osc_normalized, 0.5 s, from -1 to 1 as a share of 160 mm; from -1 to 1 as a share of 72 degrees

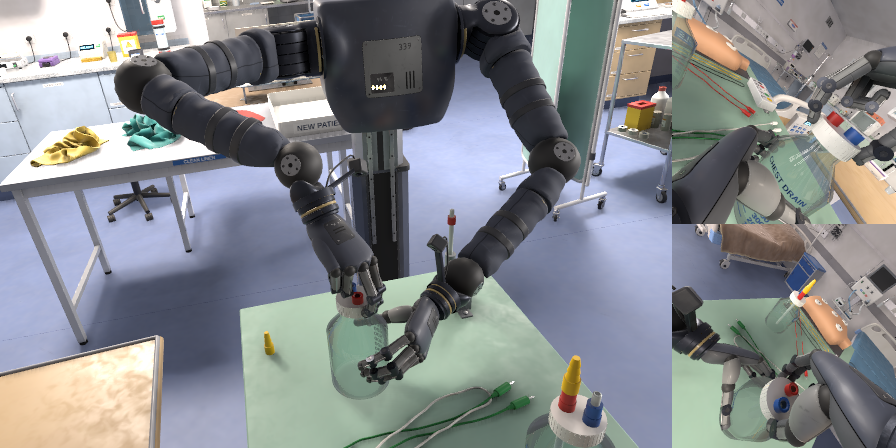R 553 -165 174, 0 -2 -100, 86 51 -1, 51, tips 13 13 124, 24 79 125, 7 80 126, -10 42 56, -22 42 51. L 558 -158 80, -7 -96 -26, -100 7 -1, 94, tips 15 10 124, 21 -99 125, 4 -99 125, -13 -97 121, -27 -92 108. Base. Camera 1173 -233 652, -87 7 -48, 12 99 -8

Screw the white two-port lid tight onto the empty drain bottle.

[0.009, -0.001, -0.005, -0.004, 0.003, -0.771, 0.24, 0.008, -0.006, -0.001, 0.000, 0.000, 0.000, 0.000, 0.000, 0.000, 0.000, 0.000, 0.000, 0.000, 0.000, 0.000, 0.000, 0.000, 0.000, 0.000, 0.000, 0.000, -0.65, 0.000, 0.000, 0.000, 0.000, 0.000, 0.000, 0.000, 0.000, 0.000, 0.000, 0.000, 0.000, 0.000, 0.000, 0.000, 0.000, 0.000, 0.000]
